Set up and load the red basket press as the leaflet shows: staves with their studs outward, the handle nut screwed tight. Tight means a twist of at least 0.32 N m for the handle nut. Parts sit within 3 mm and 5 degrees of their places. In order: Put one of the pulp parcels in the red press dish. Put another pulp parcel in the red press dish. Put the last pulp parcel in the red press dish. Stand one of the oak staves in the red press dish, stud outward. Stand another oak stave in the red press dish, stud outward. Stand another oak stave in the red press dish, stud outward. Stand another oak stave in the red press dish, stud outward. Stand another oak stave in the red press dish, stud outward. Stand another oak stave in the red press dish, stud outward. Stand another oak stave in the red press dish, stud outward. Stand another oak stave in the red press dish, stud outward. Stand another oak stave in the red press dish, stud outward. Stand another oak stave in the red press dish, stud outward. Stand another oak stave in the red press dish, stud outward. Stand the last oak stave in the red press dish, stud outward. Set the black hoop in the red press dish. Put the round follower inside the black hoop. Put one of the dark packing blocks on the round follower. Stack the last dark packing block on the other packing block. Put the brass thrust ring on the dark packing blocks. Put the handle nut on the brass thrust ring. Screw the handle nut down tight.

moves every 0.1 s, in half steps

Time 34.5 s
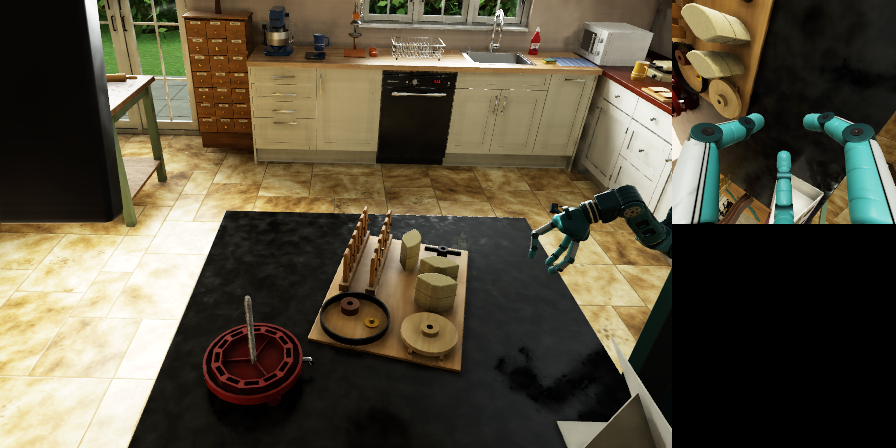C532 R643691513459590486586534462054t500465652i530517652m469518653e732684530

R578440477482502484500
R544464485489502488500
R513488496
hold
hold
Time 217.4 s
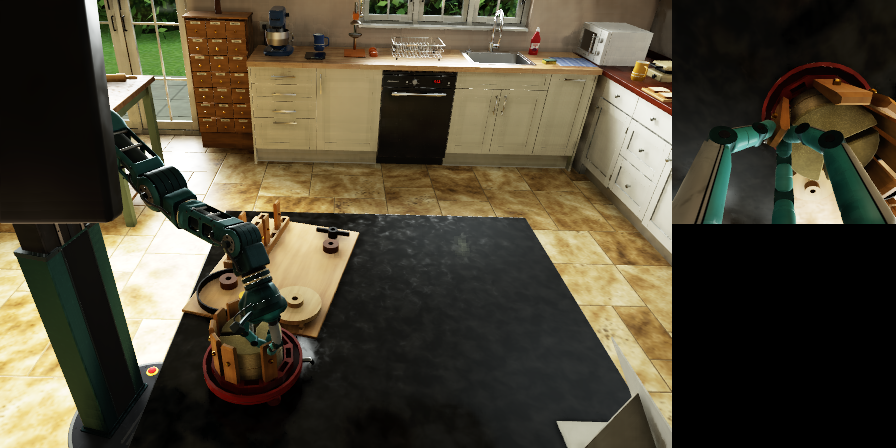C532 R463699440502600498442503581004t500481652i505503648m495503650e400634497

Rt500522488i480489484m523487481
Rt500507497i494496496m507496495
Rt500499500i501500500m499500500
Rt500499500i501501500
Rt500499500i501501500m499501500
Rt500499500i502501500m499501500
Rt500494500i508505501m493504500
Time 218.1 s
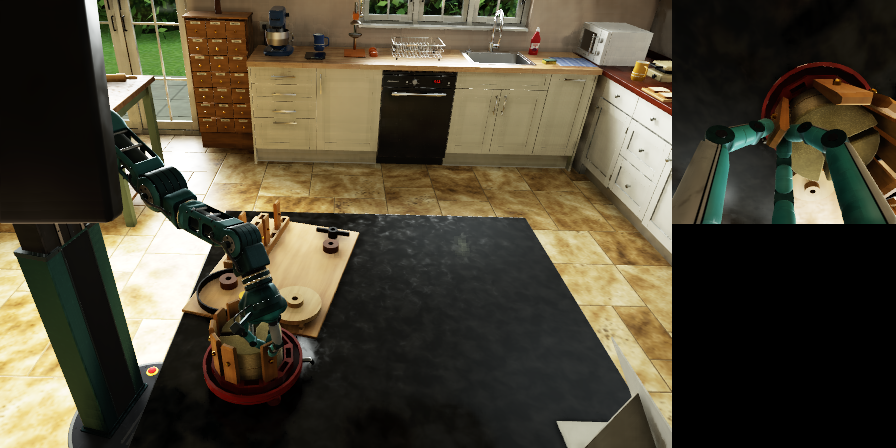C532 R463699440502600498442503581011t500477652i508505649m492505651e400635497

Rt500488499i514508502m481511500
Rt500490500i514508503m483510501
Rt500496500i510506502m489507501
Rt500502500
Rt500504501i503502501
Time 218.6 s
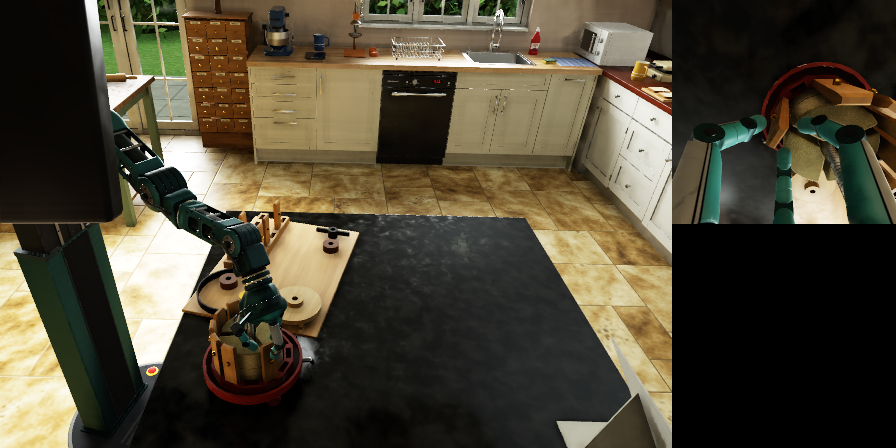C532 R463699440502600498442503581041t500468652i523514652m475514652e400635497

hold
Rt500502500
R500494500
R500476500
R503458503
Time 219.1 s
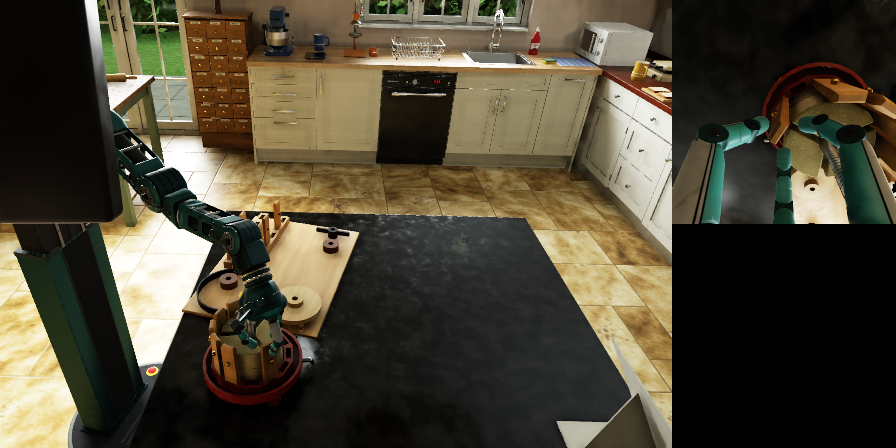C532 R463696440502600498442503581040t500471652i525514652m475514652e400635497

R510452513499498501500
R519456529494494503500
R533464552490492504500
R544472574489490503500
R551476596489488503500
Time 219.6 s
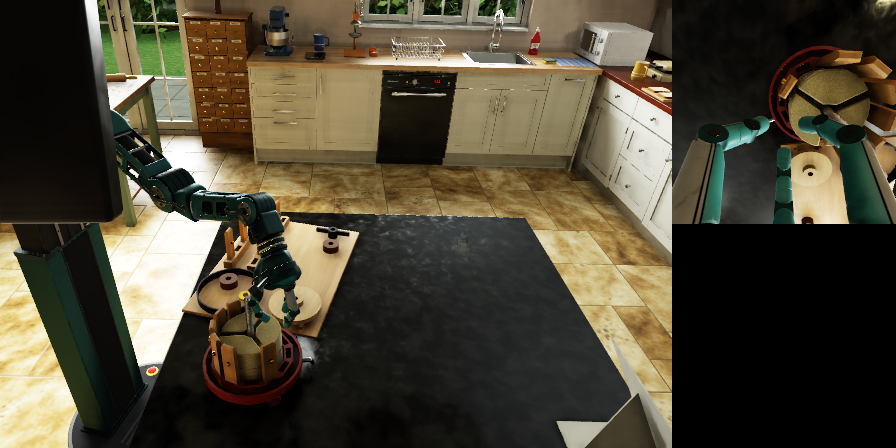C532 R471686452501600491436508577040t500471652i525514652m475514652e403639504

R548476610490488501500
R539478618490488501500
R526482622492492500500
R512486625493494498500
R498490627
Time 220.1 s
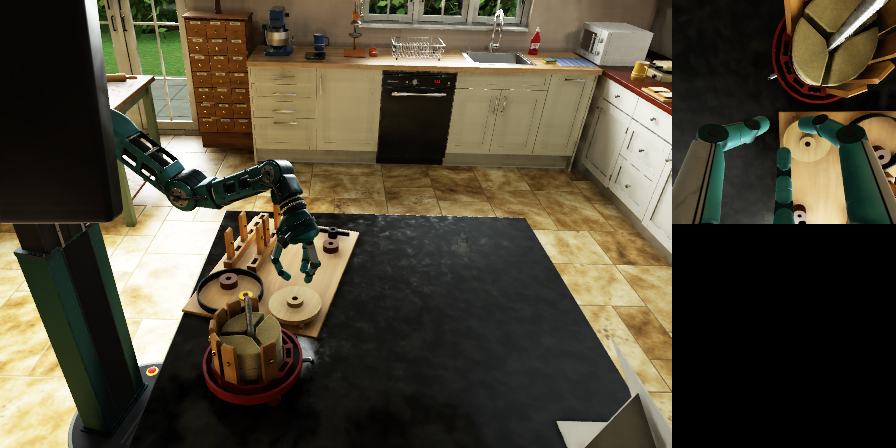C532 R478681484503598482430514570040t500471652i525514652m475514652e406649523

R479496626500502500500
R468502622503506500500
R457510619506506500500
R448514616507506502500
R441518612508504500500
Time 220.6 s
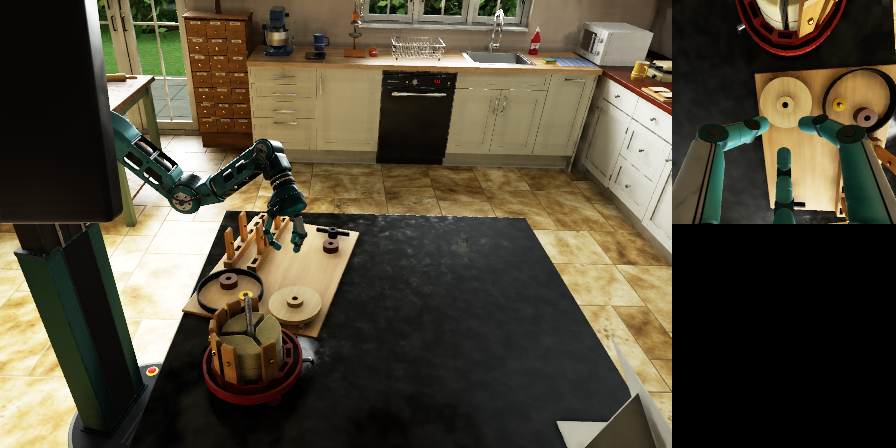C532 R468682516503599485434513574040t500471652i525514652m475514652e400661540

R440522611510502499500
R440526611511496500500
R441526612511492500500
R441526609513486499500
R443528608513480499500
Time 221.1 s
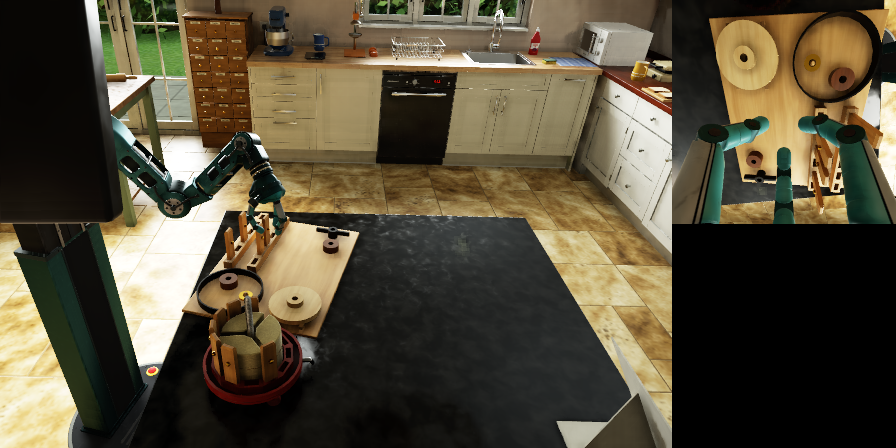C532 R453689545507600495429508570040t500471652i525514652m475514652e386672552

R441528609511474500500
R439526609511472500500
R434524608513468499500
R432524605514464500500
R427522601514462500500
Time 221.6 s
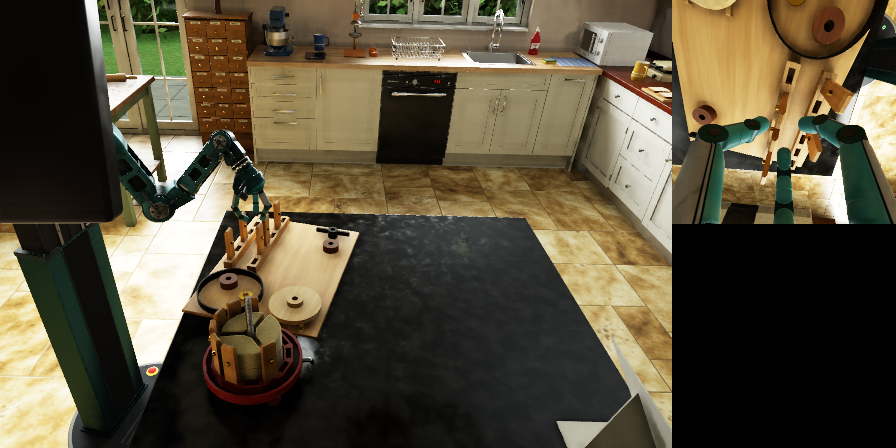C532 R436695574507599507412503547040t500471652i525514652m475514652e370680558

R429520593514462500500
R438516574511468500500
R454512553508476500500
R473510532507484502500
R486506517504490501500
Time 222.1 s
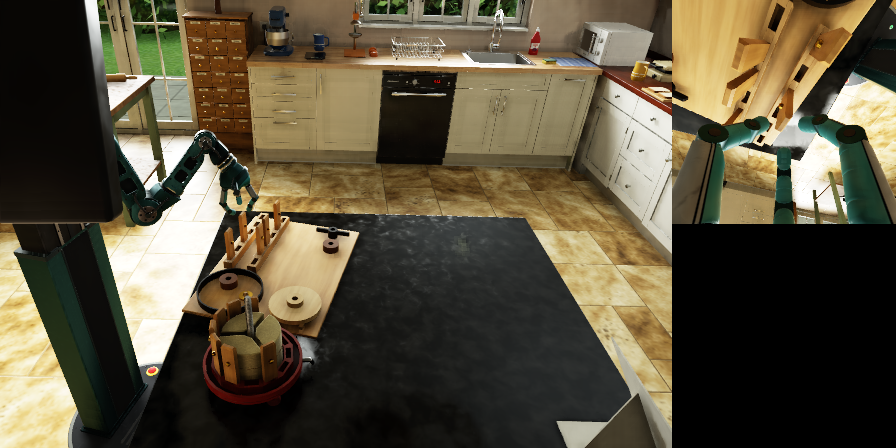C532 R423699589505599516404501527040t500471652i525514652m475514652e359683558

hold
R499500501
hold
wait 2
R500520503t500503500i497498500m502499500
R500538503t500505500i496498500m503498501
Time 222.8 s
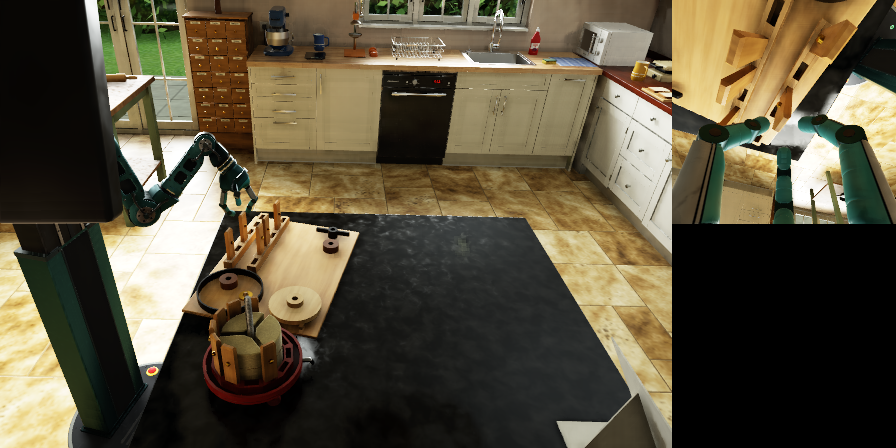C532 R422700590504599517403500525040t500472652i524514652m475514652e358684558

R499542501i496497500
R497532500t500505500i496497500m504498500
R500520500t500505500i496497500m505497500
R500510500i496497500m505497500
R500504500t500505500i495497500m504497500
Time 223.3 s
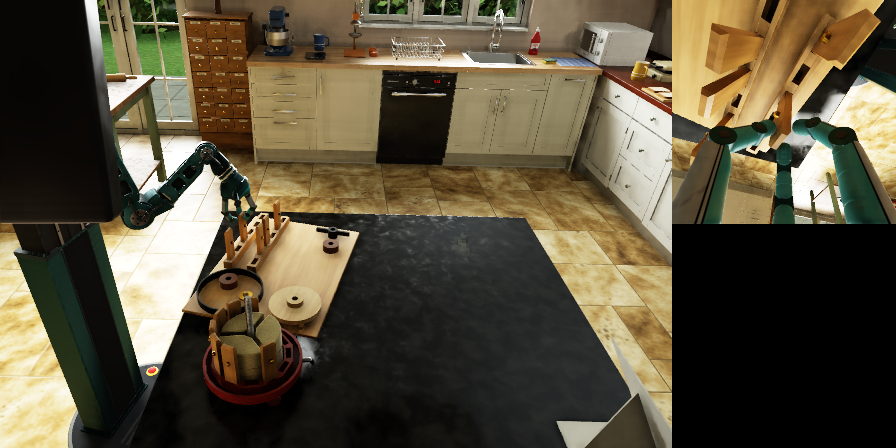C532 R422708590504599517403500525023t500480652i517510653m482510653e354685556

Rt500505500i495497500m505497500
Rt500505500i495497500m505497500
Rt500499500i499500500m502499500
Rt500511495i486492492m514492492
Rt500522487i474485481m526485481
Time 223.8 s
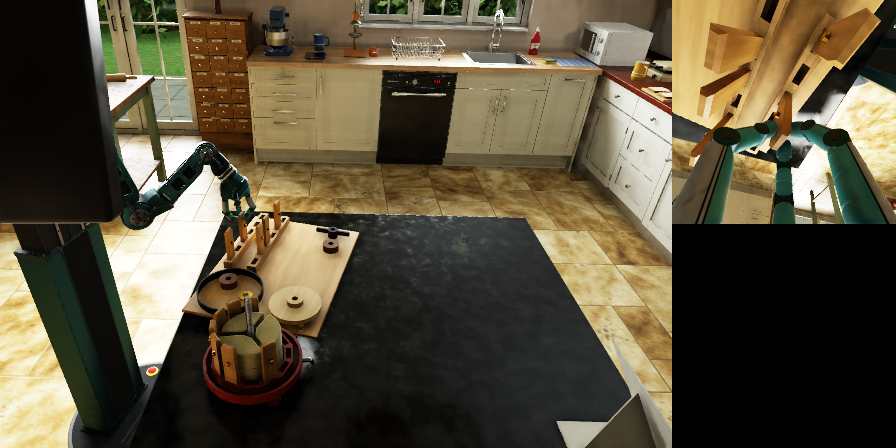C532 R422708590504599517403500525015t500482653i513507652m487508652e354685556

Rt500531480i467481471m533481472
Rt500532479i473484477m525485479
R500496500t500532480i477486480m521487482
R500492500i478485481m520486483
R500484500i478485481m520486483
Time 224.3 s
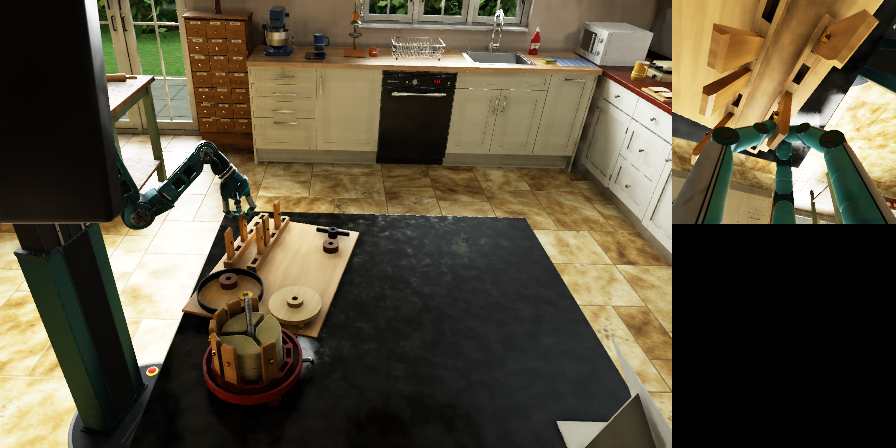C532 R422707590504599517403500525005t500481653i506503649m494504648e355685556

R500474500t500532479i479484481m520486483
R500460500i479484481m519485483
R500452500i479483481m519485483
R500458500i480483481m518484484
R500472500t500533479i480482481m518484484
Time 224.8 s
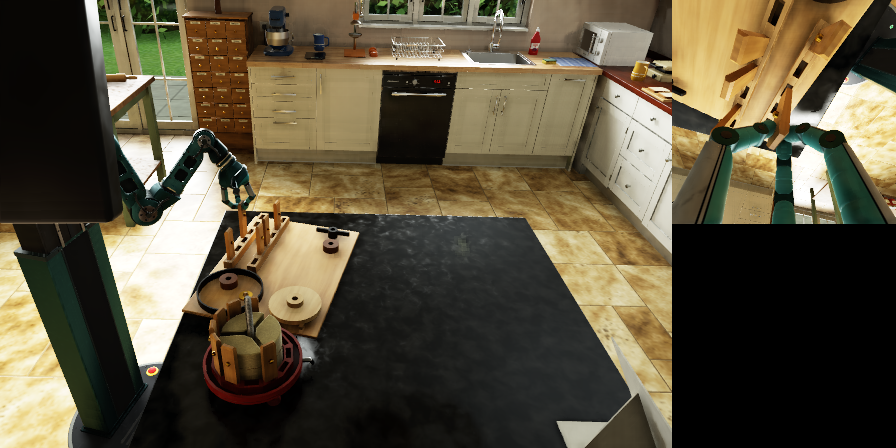C532 R422697590505598517403500525005t500481653i506503649m494504648e359683559

R500486500i481482482m518484484
Ri481482481m517483484
Rt500533478i481482481m517483484
Ri482481482m516483485
Ri482481482m516483485
Ri482481483m515483486
R499494496501500501500i483481483m515483486
R495462480504496504500t500534477i483481483m514483486
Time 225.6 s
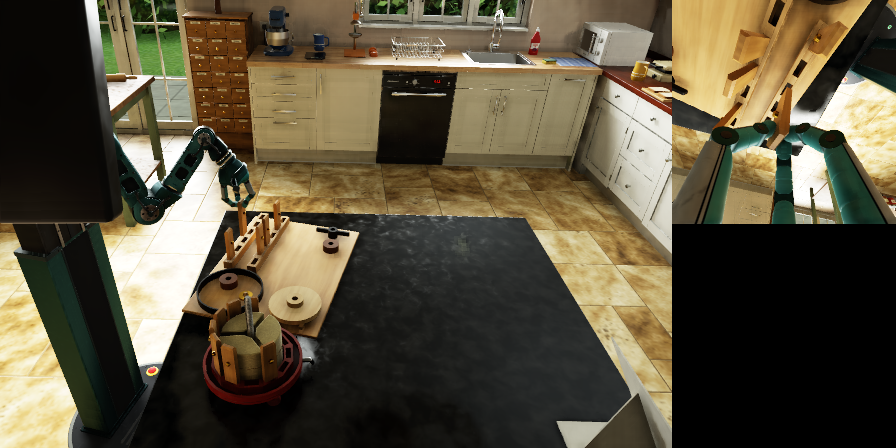C532 R422696590504598517403500525005t500481652i506503649m494504648e361683559

R496430462507492504500i484480483m514483486
R521412449509492494500i484480483m513482487
R549410444509494483500i484480484m513482487
R568416435505498479500i485480484m512482488
R569426425500504480500t500534476i485480484m512482488
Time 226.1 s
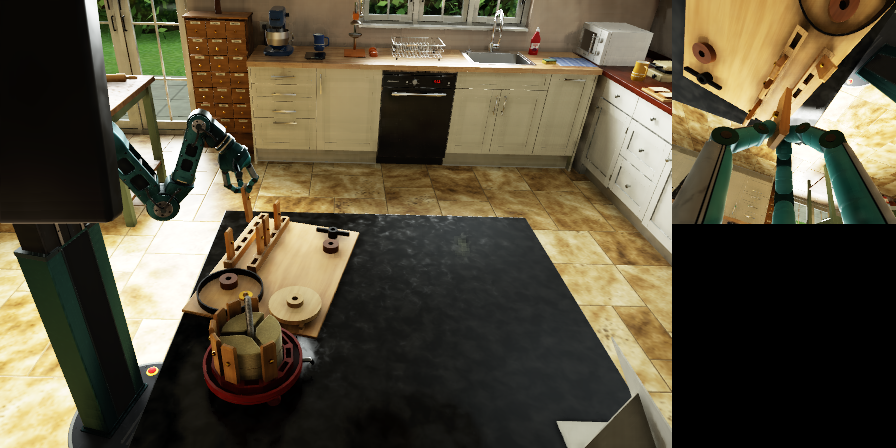C532 R430675577511597524402506520005t500481652i506503649m494504648e376678558

R567438413497512483500i486480484m511482488
R563448404495520489500t500535476i486479484m511482488
R557460395493526493500i486479485m510482489
R551468389492530497500i487479485m510482489
R543474383493532501500i487479485m509482489
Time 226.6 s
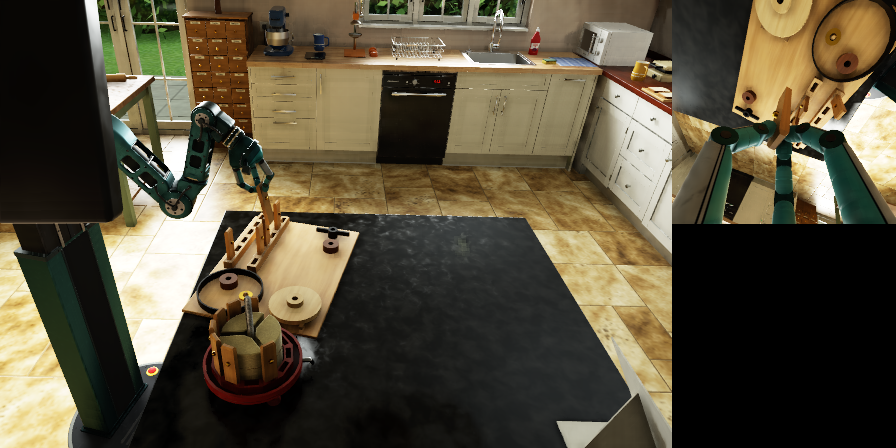C532 R446662551523596516408516537005t500481652i506503649m494504648e390670548

R536478379493534504500t500535476i488479486m509482490
R528484379494538508500t500535475i488479486m508481490
R522488379494538508500i489478486m508481490
R519488376493538507500i489478486m507481490
R519488376493536504500i489478486m507481491
